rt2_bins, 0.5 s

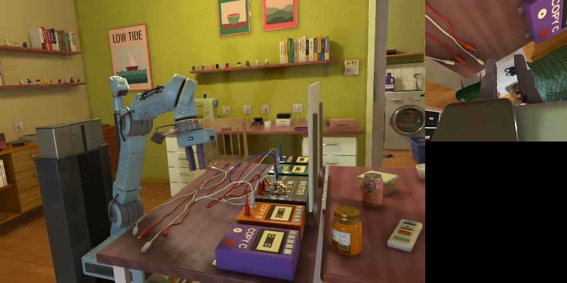R 509 -264 183, 18 -15 -97, 94 -28 21, 23. Base. Camera 853 -972 392, -37 91 -19, 93 36 -7

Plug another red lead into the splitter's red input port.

0 86 129 101 66 148 159 173 128 128 128
